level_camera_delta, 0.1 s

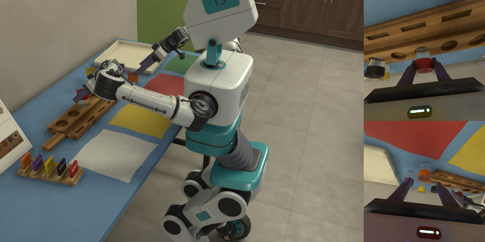R -160 847 1733, -70 71 11, -16 0 -99, 84. L -405 897 1529, -63 71 31, -44 0 -90, 54. Base. Camera 961, 2 55 83, 100 -4 0

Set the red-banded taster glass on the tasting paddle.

R500500500 L500505500500500500490
